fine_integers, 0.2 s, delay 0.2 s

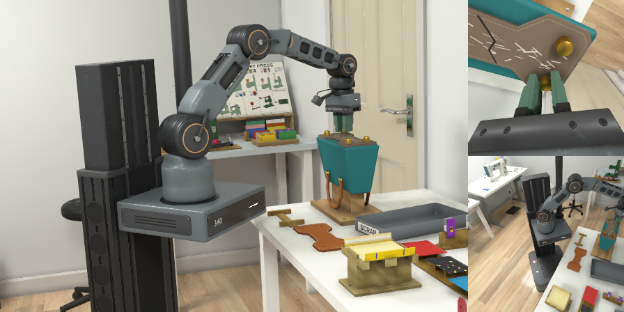R 289 494 243, 1 1 -100, -97 23 -1, 17. Base. Camera 1114 -1377 543, -54 82 -18, 84 54 -6
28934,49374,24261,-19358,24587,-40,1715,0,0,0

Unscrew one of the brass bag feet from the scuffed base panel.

28940,49392,24251,-27392,15184,-136,0,12,-1,0
